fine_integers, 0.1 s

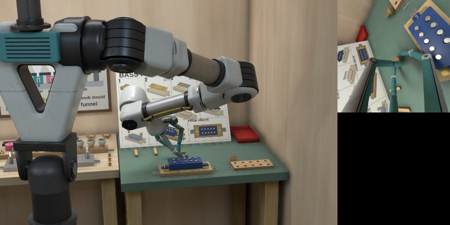R 540 -286 37, 48 -50 -72, -38 63 -68, 41, tips 0 27 181, 22 13 200, -24 14 200. Base. Camera -1154 -473 653, 95 13 -27, 13 -99 -3
54042,-28603,3746,-7853,25239,-9474,4097,0,2722,18111,2249,1327,19958,-2370,1361,19976,0,0,0

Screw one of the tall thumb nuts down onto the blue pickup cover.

54053,-28604,3754,-7853,25237,-9476,4348,0,2657,18151,2394,1424,19966,-2400,1367,19981,2,11,1
